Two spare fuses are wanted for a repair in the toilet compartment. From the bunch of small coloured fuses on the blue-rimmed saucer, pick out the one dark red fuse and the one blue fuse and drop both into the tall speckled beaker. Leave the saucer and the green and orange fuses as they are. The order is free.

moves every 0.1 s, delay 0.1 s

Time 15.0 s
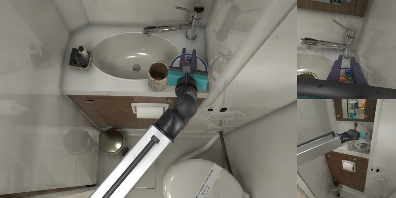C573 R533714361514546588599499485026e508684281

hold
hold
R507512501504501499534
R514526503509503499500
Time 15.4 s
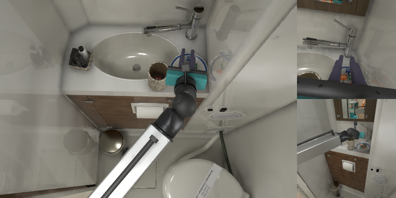C573 R533714361513546588599499485022e508687280

R517537505512504498500
R514539505513504498500
R510536504512504498500
R507530503509503499500
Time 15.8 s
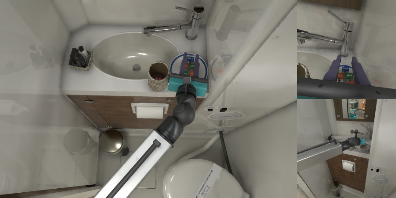C573 R539729363519531593598500480054e509710278

R504517502505502499500
hold
R500500500
hold
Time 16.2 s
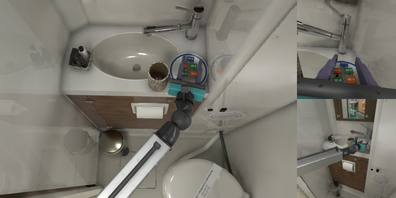C573 R541735363522525594597500478056e509717278

hold
R500503506500499500482
R500505510
R500507511501499500500
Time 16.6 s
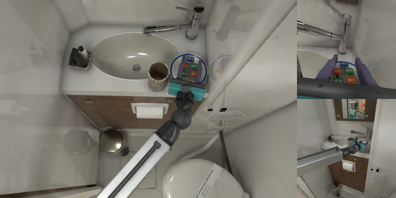C573 R541736365521525595598500478056e510718280

R500506509501499500500
R500506506
R499506504
R499507502
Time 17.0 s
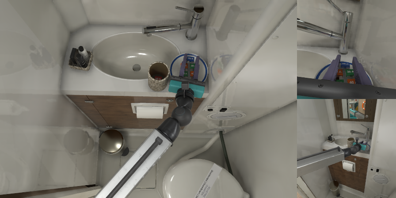C573 R541739368520524595598500479038e510721283

R500507500
R500506500
R500505500
hold
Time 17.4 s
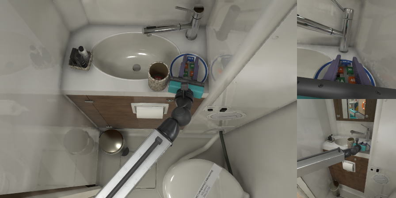C573 R540741368520524595598500479038e510723283

hold
hold
R500500500500500500494
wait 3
R500499500500500500494
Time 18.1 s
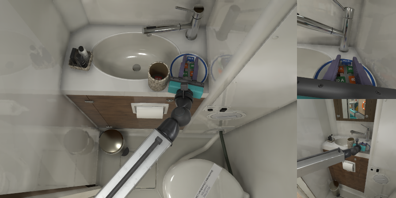C573 R540742368520524595598500479032e510723283

R500499500500500500494
R500500500500500500494
hold
R500500500500500500494
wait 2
R501491498498500500500
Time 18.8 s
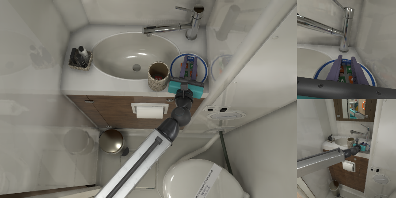C573 R540742368520524595598500479028e510723283

R501481497496499501500
R500468495494499502500
R500460493492499502500
R497455491490499502500
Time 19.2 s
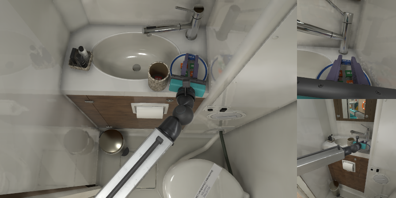C573 R541732367519530593598500480028e511708282

R492455488489499502500
R481461484488499502500
R469469481486498502500
R459481479486498502500
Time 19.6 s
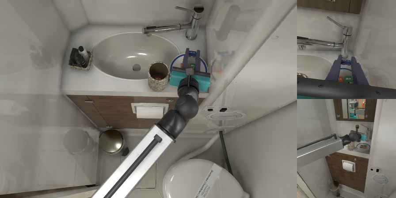C573 R535715361516545588598500482028e506684281

R455491478487499503500
R455498478487499503500
R457501480488498502500
R463506482490498502500
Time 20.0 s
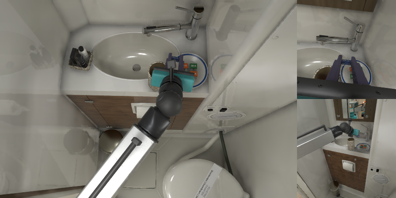C573 R517711352513561578599500484028e492672278

R471509485493499502500
R484507491496499501500
hold
hold
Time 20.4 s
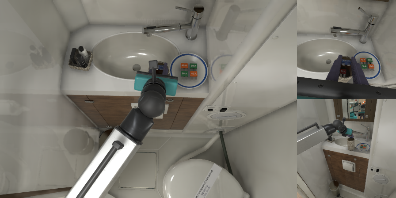C573 R507714347511568572599500485028e485672276

hold
hold
R500500500500500500540
R500500500500500500540
R500500500500500500540
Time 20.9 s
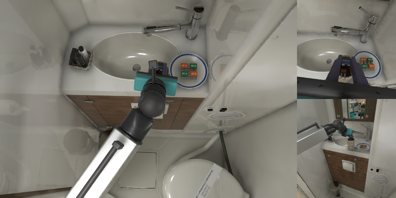C573 R507714347510568572599500486028e486672276

R500499500500500500540
R500499500500500500528
R500500500
hold
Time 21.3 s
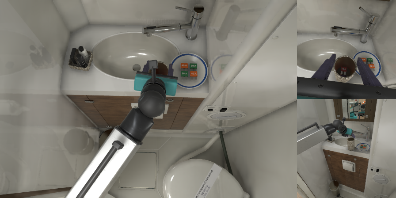C573 R507714347510568572599500486068e486672276

hold
hold
hold
hold
R498493489
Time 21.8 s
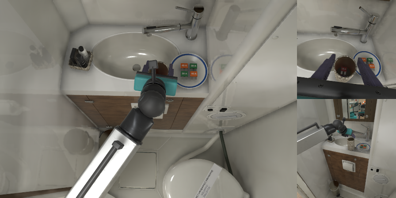C573 R507714347510568572599500486070e486672276

R496486478499499500500
R495481469499498500500
R495481467499498500500
R495481468499498500500
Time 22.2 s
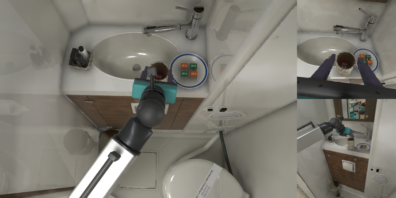C573 R505708336509569572599500487070e484666266

R495484473
R497490484
R499497494
hold
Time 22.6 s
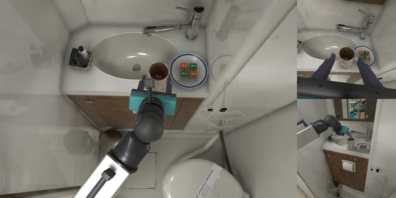C573 R504703328508569572599500488070e483662259

hold
hold
hold
hold
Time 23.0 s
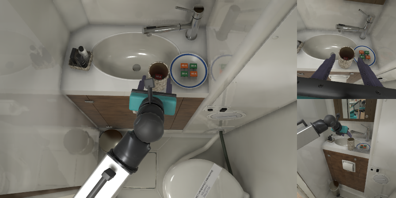C573 R504703328508569572599500488070e483662259

hold
hold
hold
hold
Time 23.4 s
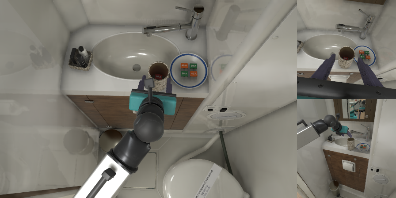C573 R504703328508569572599500488070e483662259

done
